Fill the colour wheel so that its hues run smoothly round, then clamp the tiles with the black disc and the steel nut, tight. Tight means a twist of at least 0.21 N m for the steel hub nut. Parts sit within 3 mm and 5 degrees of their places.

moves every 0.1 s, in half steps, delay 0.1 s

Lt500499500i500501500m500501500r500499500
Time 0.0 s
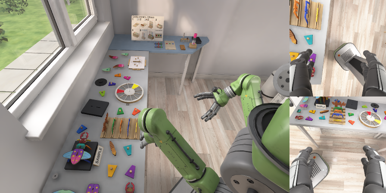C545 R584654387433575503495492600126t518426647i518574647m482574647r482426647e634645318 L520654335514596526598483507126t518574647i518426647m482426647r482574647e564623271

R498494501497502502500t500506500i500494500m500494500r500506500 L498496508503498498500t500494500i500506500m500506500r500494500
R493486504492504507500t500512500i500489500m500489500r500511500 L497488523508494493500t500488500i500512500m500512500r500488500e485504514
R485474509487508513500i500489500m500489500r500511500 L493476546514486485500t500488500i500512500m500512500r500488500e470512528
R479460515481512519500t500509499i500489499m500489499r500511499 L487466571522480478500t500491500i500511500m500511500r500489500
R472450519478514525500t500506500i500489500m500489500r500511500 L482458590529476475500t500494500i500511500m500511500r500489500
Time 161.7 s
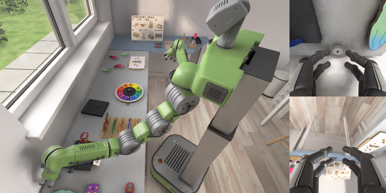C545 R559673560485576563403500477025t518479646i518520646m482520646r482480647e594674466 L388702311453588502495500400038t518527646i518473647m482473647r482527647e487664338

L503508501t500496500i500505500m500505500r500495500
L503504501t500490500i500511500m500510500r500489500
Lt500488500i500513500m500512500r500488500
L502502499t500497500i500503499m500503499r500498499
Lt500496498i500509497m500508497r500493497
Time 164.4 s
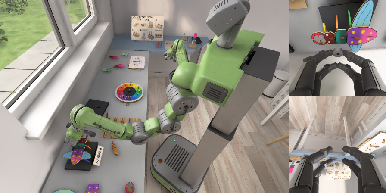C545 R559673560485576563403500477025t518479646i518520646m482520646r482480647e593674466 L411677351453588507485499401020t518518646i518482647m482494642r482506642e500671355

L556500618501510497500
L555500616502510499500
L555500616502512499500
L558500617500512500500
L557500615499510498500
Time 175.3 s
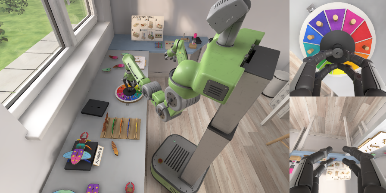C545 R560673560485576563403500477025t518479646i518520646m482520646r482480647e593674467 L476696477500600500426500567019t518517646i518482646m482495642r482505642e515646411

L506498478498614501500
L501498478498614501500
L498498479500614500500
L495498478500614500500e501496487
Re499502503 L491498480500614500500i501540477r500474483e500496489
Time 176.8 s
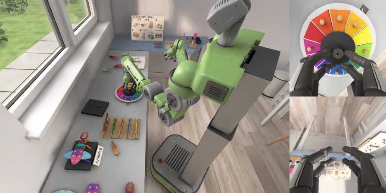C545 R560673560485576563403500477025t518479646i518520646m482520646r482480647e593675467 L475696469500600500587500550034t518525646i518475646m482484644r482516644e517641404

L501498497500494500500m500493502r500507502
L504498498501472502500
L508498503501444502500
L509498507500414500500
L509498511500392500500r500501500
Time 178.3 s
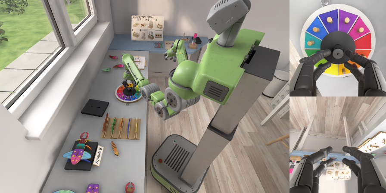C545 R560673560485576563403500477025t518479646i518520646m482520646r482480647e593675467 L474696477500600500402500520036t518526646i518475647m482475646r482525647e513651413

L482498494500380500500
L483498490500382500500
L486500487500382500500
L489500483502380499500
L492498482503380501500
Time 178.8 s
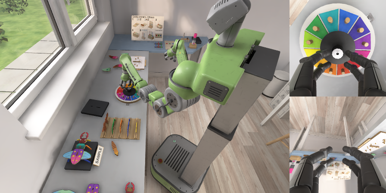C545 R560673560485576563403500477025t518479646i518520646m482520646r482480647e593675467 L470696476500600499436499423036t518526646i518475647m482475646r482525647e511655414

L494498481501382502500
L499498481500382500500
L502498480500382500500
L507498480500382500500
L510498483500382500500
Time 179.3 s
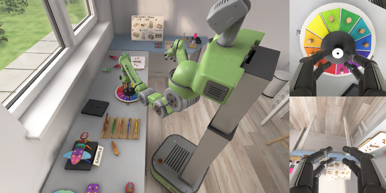C545 R560673560485576563403500477025t518479646i518520646m482520646r482480647e593675467 L469696471499600500538500407036t518526646i518475647m482474646r482525647e510660412

L513498486502382499500
L516500487502386499500t500497500i500503500m500503500r500497500
L513498490500404500500t500492500i500509500m500508500r500491500
L510498494500430500500t500489500i500512500m500511500r500488500
L506498498500462500500t500497500i500502500m500502500r500498500
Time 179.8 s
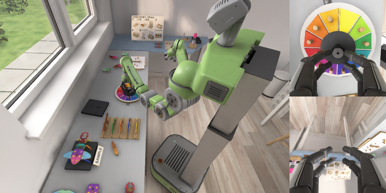C545 R560673560485576563403500477025t518479646i518520646m482520646r482480647e593675467 L472696469500600500598500479026t518521646i518479647m482479646r482521647e512661409

L503500497t500492497i500513495m500512496r500488495
L501500497t501480490i500530484m500527486r500473485
Lt501469482i500543472m500540474r500460473
L499498498500506500500m500531479r500469479
L497496497500528500500t500468483i500543473m500529481r500472482
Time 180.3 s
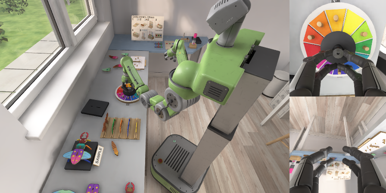C545 R560673560485576563403500477025t518479646i518520646m482520646r482480647e593675467 L473696469500600500599500489019t519518645i518483645m482495641r482504640e513661409

L491496499500558500500
L488496503500588500500i500544472
L485496506500608500500r500472481
L487498510502616499500
L490496513502618499500
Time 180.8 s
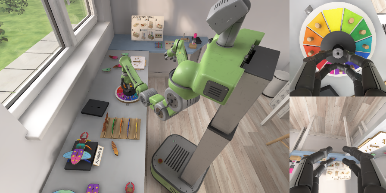C545 R560673560485576563403500477025t518479646i518520646m482520646r482480647e593675467 L470696470500600499569500428019t519517645i518482645m482495641r482504641e512659410

L495496513500620500500
L498496516500620500500
L502498514500618500500
L506496515500618500500
L510498513500618500500
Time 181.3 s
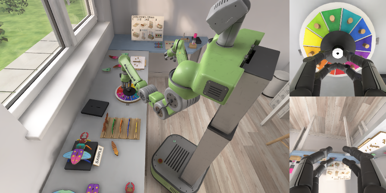C545 R560673560485576563403500477025t518479646i518520646m482520646r482480647e593675467 L469696475499600500469500405019t519517645i518482646m482495641r482504641e511653412

L513498510500620500500
L516498506500620500500
L517498504500620500500
L517498499499618498500
L517498495498618501500
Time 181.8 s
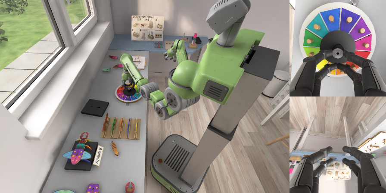C545 R560673560485576563403500477025t518479646i518520646m482520646r482480647e593675467 L472696478500600500402500483019t519517645i518482646m482495641r482504641e512649413

L518498492498618501500
L517498489500620500500
L513498484500620500500
L512498482500620500500
L507498480498618501500
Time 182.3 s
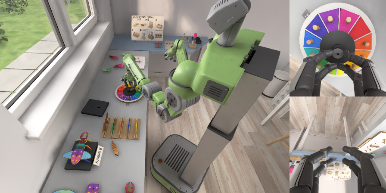C545 R560673560485576563403500477025t518479646i518520646m482520646r482480647e593675467 L477696476500600500438500578019t518517645i518482646m482495641r482504641e515646410

Re498502501 L504498479498618501500e506476484
Re499504503 L500498478500618500500e505482485
L495498478500620500500e501496487
Re499504503 L491498480500620500500e498500490
L490498480498614501500t500478489i501533483m500522487r500479487e497502493
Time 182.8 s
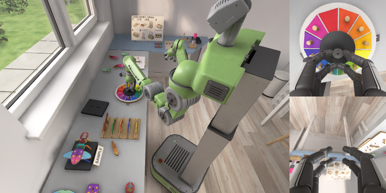C545 R560673560485576563403500477025t518479646i518520646m482520646r482480647e593675467 L477696471500600500540500592019t518517645i518482646m482495641r482504641e517643406

L489498485498596501500t500493498i500511497m500507497r500493497e496500495
L489498489500570500500t500501500i500499500m500499500r500501500
L493498494500538500500t500501500i500499500r500501500
L498498496t500501500i500498500m500499500r500501500
Lt500501500i500498500m500499500r500502500
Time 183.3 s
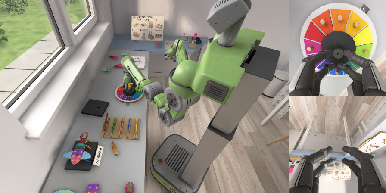C545 R560673560485576563403500477025t518479646i518520646m482520646r482480647e593676468 L475696469499600500587501550024t519520646i518481646m482492642r482506642e517642404

Lt500505500i500494500m500491502r500509502
Lt500507500m500487503r500514503
Lt500505500i500496500m500486503r500514504
Lt500501500r500511503
L502498499500490500500m500494501r500507502
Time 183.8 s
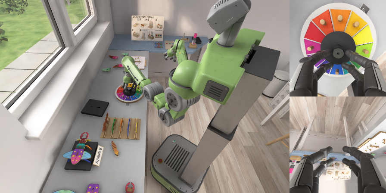C545 R560673560485576563403500477025t518479646i518520646m482520646r482480647e593676468 L475696469499600500587501550036t519527646i518475646m482480645r482519645e517642404

L504498500502466499500m500496501
L508498503502436499500
L512500508500408500500r500502500
L512500512500390500500
L506498515500382500500
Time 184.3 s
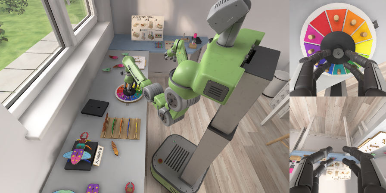C545 R560673560485576563403500477025t518479646i518520646m482520646r482480647e593676468 L477696470500600500558500581035t519526646i518475646m482475646r482525646e517644405

L502498514500380500500
L498498516501380502500
L495500515503380501500
L493498514502380499500
L489498511500380500500
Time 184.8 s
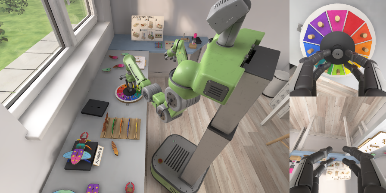C545 R560673560485576563403500477025t518479646i518520646m482520646r482480647e593676468 L477696475500600500447500585035t519526646i518475646m482475646r482526646e516649410

L486498508500380500500
L484500504500380500500
L483498501502380499500
L481498497501380502500
L482498493501382502500
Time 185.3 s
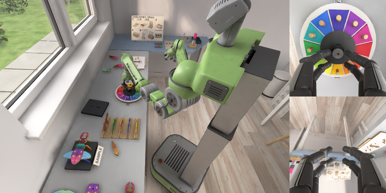C545 R560673560485576563403500477025t518479646i518520646m482520646r482480647e593676468 L473696478500600500400500492035t519526646i518475646m482475646r482526646e512652413

L485498489500380500500
L487498486502380499500
L489500483500380500500
L492498482500382500500
L496498480500382500500
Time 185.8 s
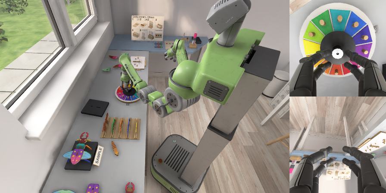C545 R560673560485576563403500477025t518479646i518520646m482520646r482480647e593676468 L469696475500600500460500408035t519526646i518475646m482475646r482526646e510656413

L500498478500380500500
L504498479500380500500
L509498481500380500500
L512500482500380500500
L513500486500382500500
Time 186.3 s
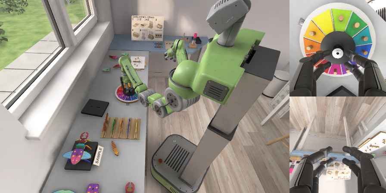C545 R560673560485576563403500477025t518479646i518520646m482520646r482480647e593676468 L470696470500600500562500422035t519526646i518475646m482475646r482526646e510661411

L514498487500390500500t500497500i500504500m500503500r500496500
L514498492500408500500t500491500i500509500m500509500r500491500
L511498495500436500500t500489500i500511500m500511500r500489500
L506498498500468500500t500496500i500502500m500503500r500497500
Re501490493 Lt500491496i500515494m500513495r500486495e504486494
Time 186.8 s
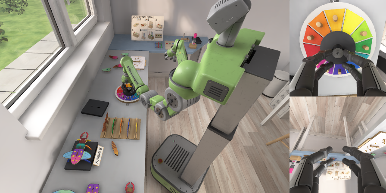C545 R560673560485576563403500477025t518479646i518520646m482520646r482480647e593676468 L473696469500600500599500490023t518519647i518480647m482483646r482518646e513661409

Lt500479489i500532483m500528485r500472485e504486494
Lt500469482i500543472m500539474r500461474e502490495
Lt500471483i500542473m500529480r500471480
Lt500469483i500544472m500529481r500471481
Lm500528482r500472482
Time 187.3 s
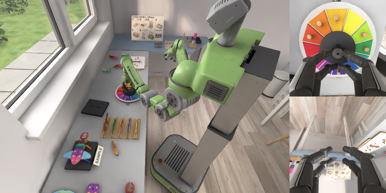C545 R560673560485576563403500477025t518479646i518520646m482520646r482480647e593674467 L473696469500600499600500491019t518517645i518482645m482495640r482505640e513660408

hold
hold
L499494498
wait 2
L496494500503526501500
L492494501502556499500
L488494503502586499500
L485494506500606500500
L487494510500616500500
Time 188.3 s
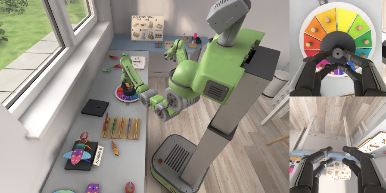C545 R560673560485576563403500477025t518479646i518520646m482520646r482480647e593674467 L471696469500600500590500457019t518517645i518482645m482495641r482505641e512659409

L490494513502620499500
L494494516502620499500
L498494516502620499500
L503494516500620500500
L506494515500620500500
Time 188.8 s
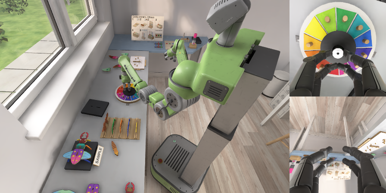C545 R560673560485576563403500477025t518479646i518520646m482520646r482480647e593674467 L469696473500600500505500400019t519517645i518482646m482495641r482505641e511653411

L510494513502620499500
L512494512502618499500
L515494509500618500500
L518494506500620500500
L518496501500620500500
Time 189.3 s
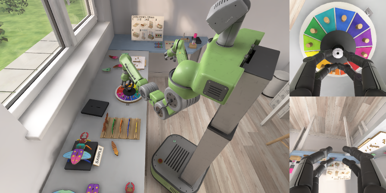C545 R560673560485576563403500477025t518479646i518520646m482520646r482480647e593674467 L471696477500600500414500449019t519517645i518482646m482495641r482505641e512648413

L519496499500620500500
L518494492498620501500
L517494489498620501500
L516496487498618501500
L513494484500618500500
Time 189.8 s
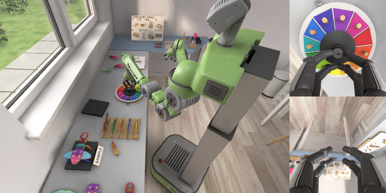C545 R560673560485576563403500477025t518479646i518520646m482520646r482480647e593674467 L476696477500600500415500552019t519517645i518482646m482495641r482505641e515645411

L509494481500620500500
L504496479500620500500
L501496478498620501500
L498494479500620500500e502498488
L493496479500620500500e498504490
